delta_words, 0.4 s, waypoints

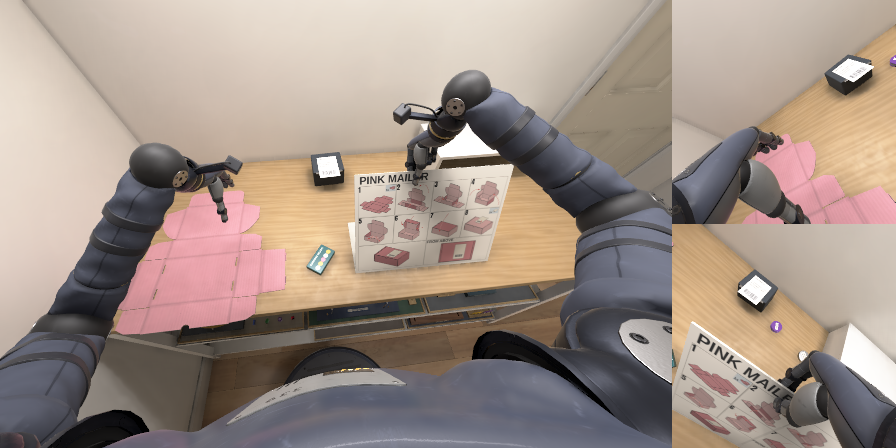R 202 403 430, 3 94 -34, -10 34 93, 0, tips 15 38 124, 24 51 126, 6 51 125, -10 41 57, -21 40 53. L -280 431 384, 0 100 0, 18 0 -98, 96, tips 15 12 123, 21 -106 124, 4 -106 125, -13 -107 122, -28 -104 102. Base. Head -10 55. Camera 1449, 0 81 58, 100 0 0

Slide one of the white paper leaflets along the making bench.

R right 10 away 1 tipaway 0t502516494i497491496m500492496r499502499l500501498 L right 0 B500500500
